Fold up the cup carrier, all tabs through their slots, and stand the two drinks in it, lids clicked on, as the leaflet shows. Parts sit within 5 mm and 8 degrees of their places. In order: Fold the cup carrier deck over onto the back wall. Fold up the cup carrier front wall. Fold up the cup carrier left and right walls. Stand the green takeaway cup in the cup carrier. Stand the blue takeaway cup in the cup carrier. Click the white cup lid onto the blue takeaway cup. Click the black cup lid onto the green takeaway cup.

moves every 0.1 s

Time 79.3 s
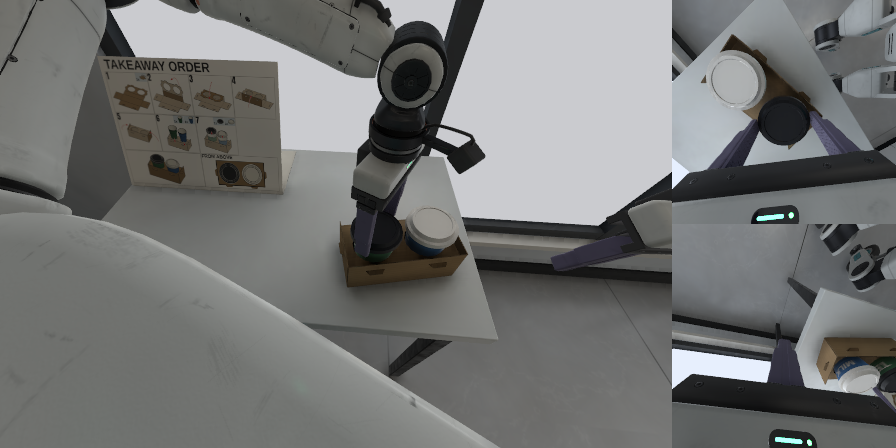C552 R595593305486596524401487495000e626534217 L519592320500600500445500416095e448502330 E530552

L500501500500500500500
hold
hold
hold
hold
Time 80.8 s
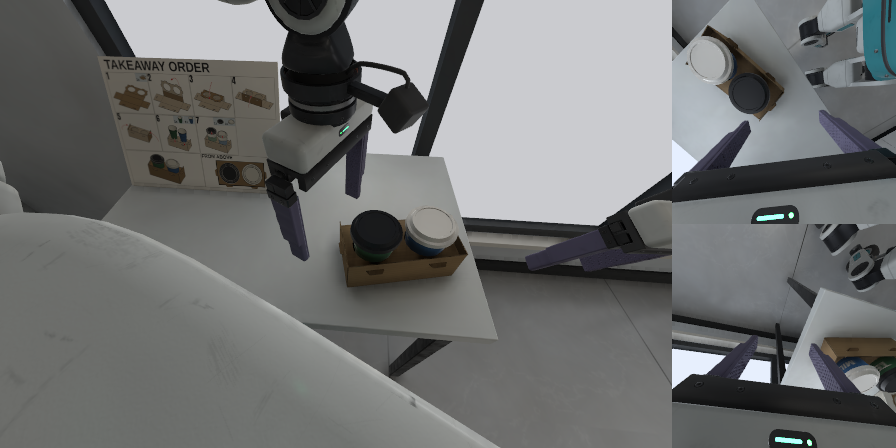C552 R595594305486596524401487495106e626534217 L495573311501600501445501416128e421497323 E530552

R500500500500500500522 L476491491
L488496495
hold
R500500500
hold
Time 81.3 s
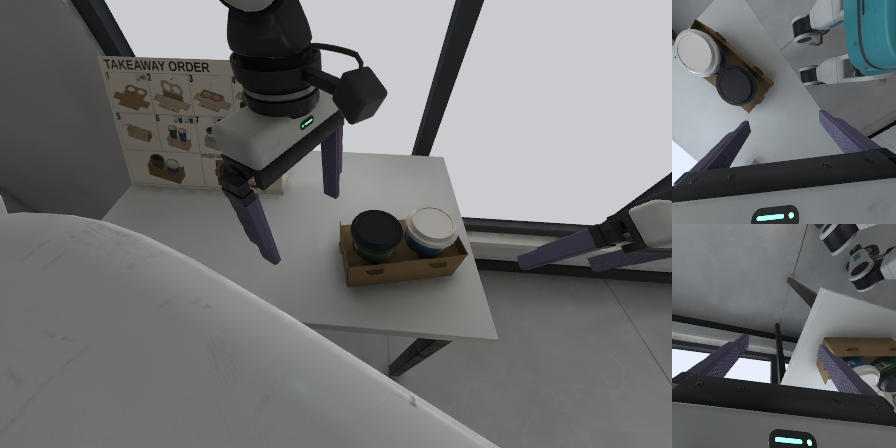C552 R595593305486596524401487495128e626534217 L489571309500600500445501416128e415497321 E530552

hold
hold
hold
hold
hold
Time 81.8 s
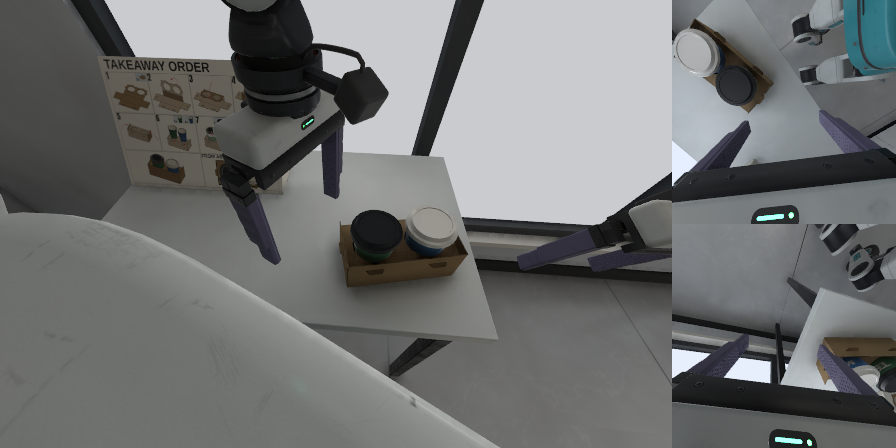C552 R595593305486596524401487495128e626534217 L489571309500600500445500416128e415497321 E530552

hold
hold
hold
hold
hold
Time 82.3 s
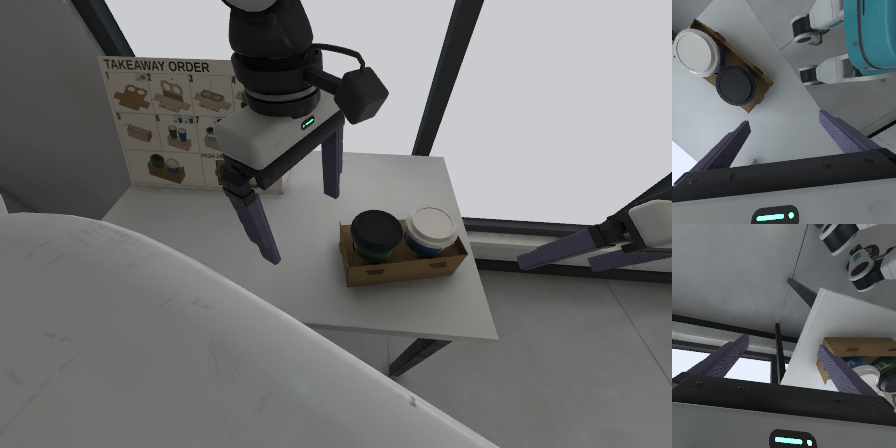C552 R595593305486596524401487495128e626534217 L489571309500600500445500416128e415497321 E530552

done
